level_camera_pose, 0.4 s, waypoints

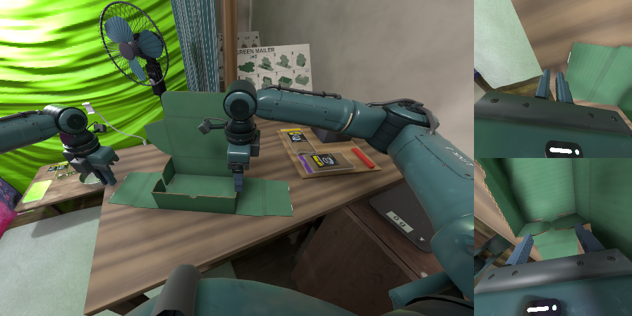R 7 353 337, 0 100 1, 8 -1 100, 81. L -388 411 366, 0 100 1, 99 1 -16, 12. Base. Head -14 41. Camera 437, 0 66 75, 100 0 0
R502588334500600501508499600081 L403603341500600501599501484012 B500500500 E500500

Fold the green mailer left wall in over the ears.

R502591334501600500508500600081 L403604342500600501599500485012
